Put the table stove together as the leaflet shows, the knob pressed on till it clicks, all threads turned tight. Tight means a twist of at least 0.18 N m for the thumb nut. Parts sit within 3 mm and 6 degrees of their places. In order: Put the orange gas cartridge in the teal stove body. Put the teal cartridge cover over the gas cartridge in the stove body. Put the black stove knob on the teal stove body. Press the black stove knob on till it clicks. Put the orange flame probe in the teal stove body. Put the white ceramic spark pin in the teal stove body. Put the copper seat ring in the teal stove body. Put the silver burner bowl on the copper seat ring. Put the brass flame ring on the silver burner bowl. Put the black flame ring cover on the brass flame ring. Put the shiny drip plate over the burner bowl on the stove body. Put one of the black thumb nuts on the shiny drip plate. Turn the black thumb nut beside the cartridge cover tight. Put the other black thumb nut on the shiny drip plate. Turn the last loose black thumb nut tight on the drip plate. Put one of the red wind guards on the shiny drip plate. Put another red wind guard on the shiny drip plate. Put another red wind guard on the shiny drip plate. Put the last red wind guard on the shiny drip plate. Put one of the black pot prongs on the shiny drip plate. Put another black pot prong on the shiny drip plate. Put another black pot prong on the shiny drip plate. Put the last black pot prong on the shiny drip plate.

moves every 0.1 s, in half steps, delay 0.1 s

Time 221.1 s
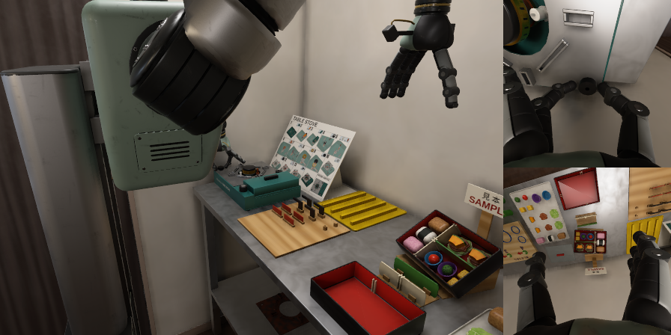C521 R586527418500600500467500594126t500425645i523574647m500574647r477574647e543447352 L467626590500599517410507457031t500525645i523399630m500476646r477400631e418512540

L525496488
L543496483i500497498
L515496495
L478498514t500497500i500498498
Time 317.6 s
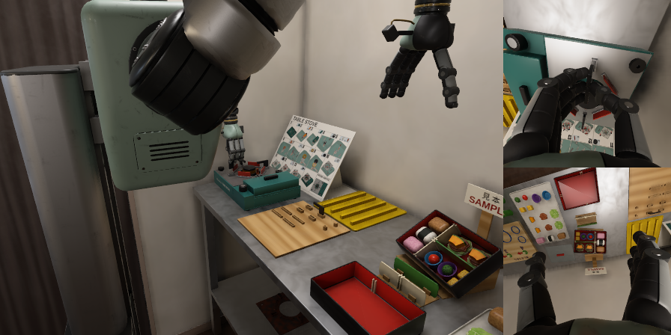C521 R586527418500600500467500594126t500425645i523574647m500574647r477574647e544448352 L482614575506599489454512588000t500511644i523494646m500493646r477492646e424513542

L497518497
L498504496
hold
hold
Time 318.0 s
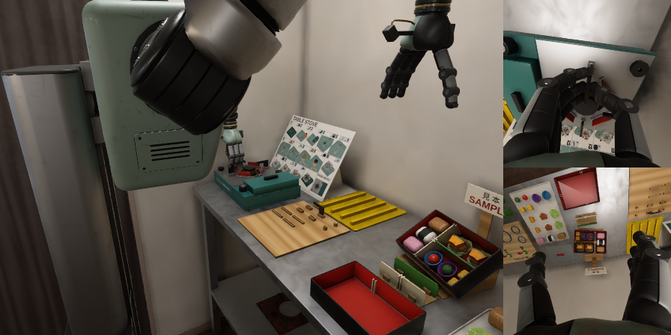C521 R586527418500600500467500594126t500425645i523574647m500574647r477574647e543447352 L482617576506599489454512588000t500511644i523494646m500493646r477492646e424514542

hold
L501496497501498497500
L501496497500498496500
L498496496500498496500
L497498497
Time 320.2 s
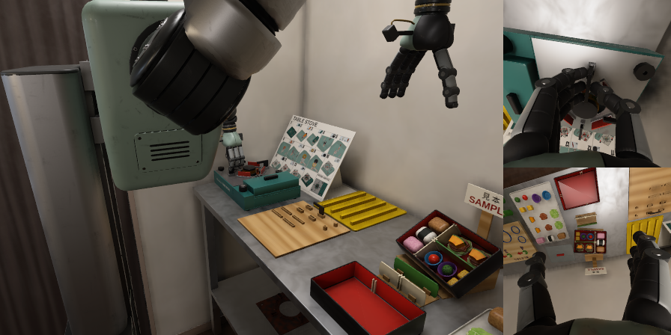C521 R586527418500600500467500594126t500425645i523574647m500574647r477574647e543447352 L482620575509599490453513587007t500514645i523490646m500490647r477489647e424514542

L498478496t500504500i500494500
L500458496
L507448490500496500500t500499500r500499500
L518450481498490501500t500499500
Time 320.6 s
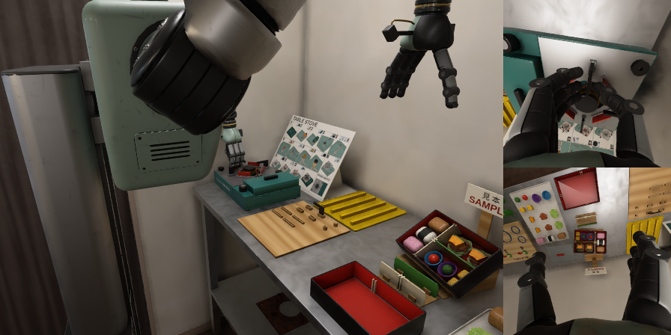C521 R585527418500600500467500594126t500425645i523574647m500574647r477574647e543447352 L483613575509599490452513587016t500518645i523485646m500484647r477485647e422512541

L535468466499478503500
L556488450502468504500
L578500434502458504500
L590504422500450504500
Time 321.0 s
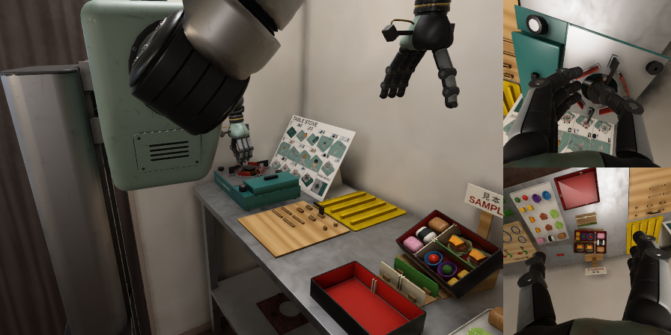C521 R585527418501600500467500594126t500425645i523574647m500574647r477574647e543447352 L492609567509599492437512577015t500517645i523485646m500484647r477484647e423512542

Re501502506 L597504414499444503500e567508511
L597504414501442502500
L598504416503442501500
L595510415501442502500
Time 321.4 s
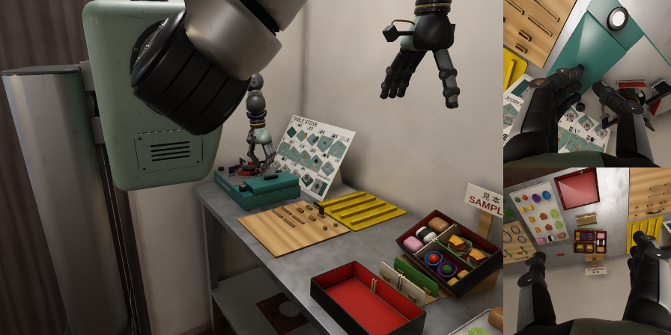C521 R586527418500600500467500594126t500425645i523574647m500574647r477574647e543448352 L516611547509600496409509540015t500517645i523485646m500484647r477484647e440515544

L596516417500444500500
L594524418500444500500
L594530418500444500500e612524480
L594530418502444499500
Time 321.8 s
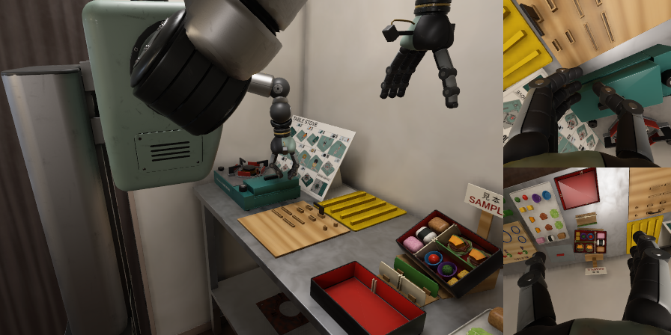C521 R586527418501600500467501594126t500425645i523574647m500574647r477574647e543447352 L537616529508600500400508499015t500517645i523485646m500484647r477484647e463520542

L594530418503446497500
L587532421501448497500
L571534435501456497500
L553534452501468497500
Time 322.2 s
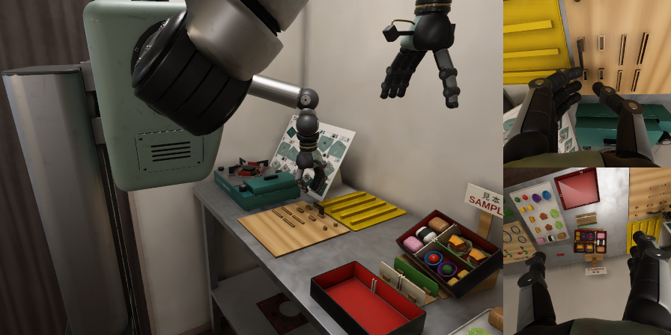C521 R586527418501600500467500594126t500425645i523574647m500574647r477574647e543447352 L556624513508600504408509463015t500517645i523485646m500484647r477484647e484527533

L529536472501482497500
L511532486501492497500
L500520496
hold
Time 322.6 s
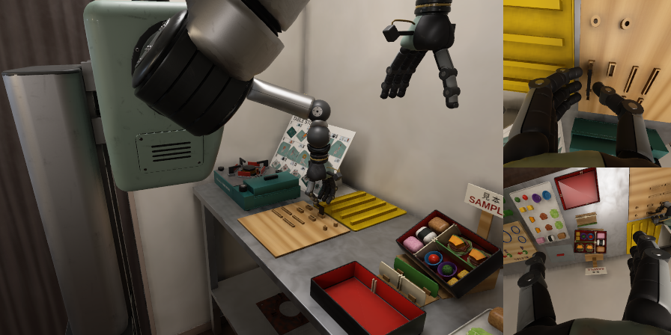C521 R586527418501600500467500594126t500425645i523574647m500574647r477574647e543447352 L560631509509599505412510454015t500517645i523485646m500484647r477484647e489531529

L497498499500500500500
hold
L497500499
L497508499
L496518502499500498500e503504497
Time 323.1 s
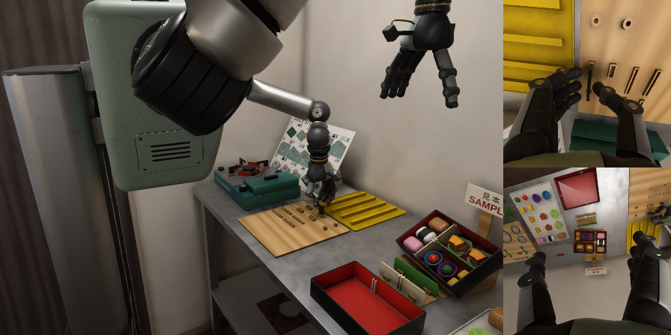C521 R586527418500600500467500594126t500425645i523574647m500574647r477574647e543447352 L560631510509599505412510454015t500517645i523485646m500484647r477484647e489532529

L497518499
L497514499
hold
L499500498
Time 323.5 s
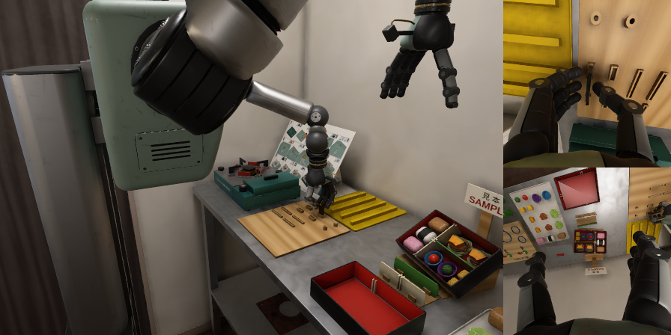C521 R586527418501600500467500594126t500425645i523574647m500574647r477574647e543447352 L560635510510599504412510454015t500517645i523485646m500484647r477484647e489533528

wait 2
Lt500499500i500501500m500502500r500502500
Lt500496500i500504500m500505500r500505500
Lr500505500
Lt500496500i500504500m500505500r500505500
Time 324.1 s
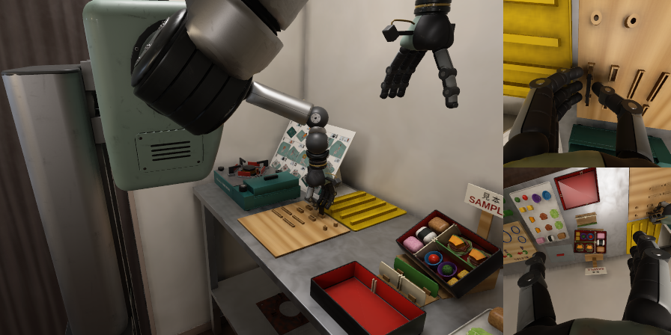C521 R586527418500600500467500594126t500425645i523574647m500574647r477574647e543447352 L560635510510599504412510454010t500515645i523487646m500487647r477488647e489533528

Lt500496500i500505500m500505500r500505500
Lt500496500m500505500r500505500
Lt500496500i500505500m500505500r500506500
Lt500501500i500505500m500501500r500501500
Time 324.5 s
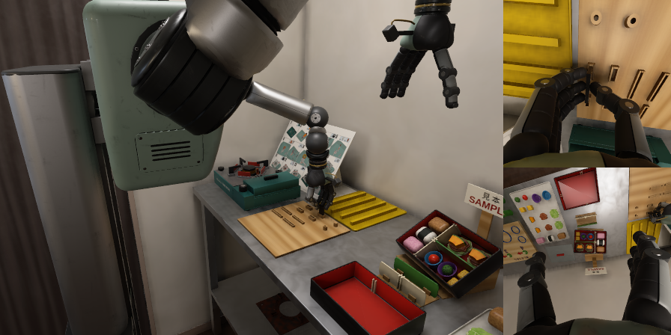C521 R586527418500600500467500594126t500425645i523574647m500574647r477574647e543447352 L560635510510599504412510454003t500513645i523491647m500492647r477492647e489533528

Lt500496498i500502499m500503499r500503499
Lt500487494i500505497m500506497r500506497
Lt500479490i500507496m500510496r500510495
Lt500479489i500509495m500510495r500511494
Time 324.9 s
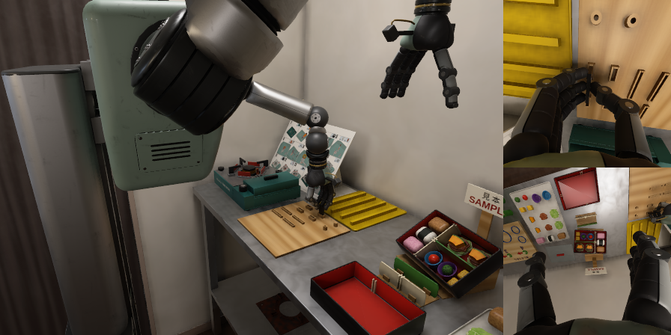C521 R586527418500600500467500594126t500425645i523574647m500574647r477574647e543447352 L560635510510599504412510454001t500511644i523492646m500493647r477493647e489533528

Li500510496m500511495r500511495
hold
Lt500481490
Li500511495
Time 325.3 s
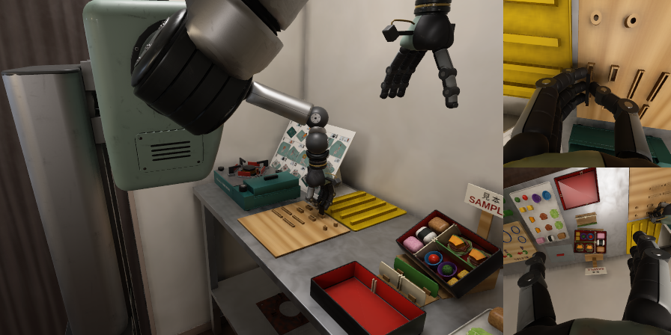C521 R586527418500600500467500594126t500425645i523574647m500574647r477574647e543447352 L560635510510599504412510454000t500511644i523492646m500493647r477493647e489533528

hold
L497494499
L497474499
L494452501
L483442512
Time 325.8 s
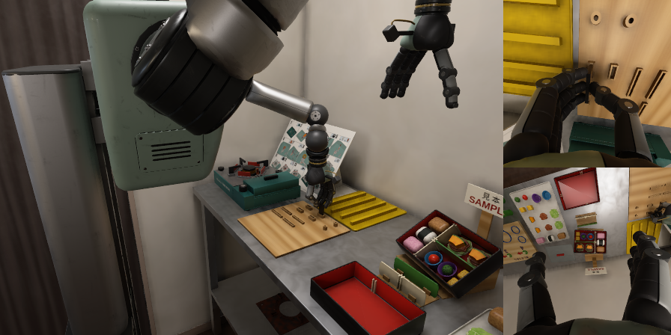C521 R586527418500600500467500594126t500425645i523574647m500574647r477574647e543447352 L559631510510599504412511454000t500511644i523492646m500493647r477493647e488531530

L467444528500502500500
L448448550
L433452566
L423452577e420466536
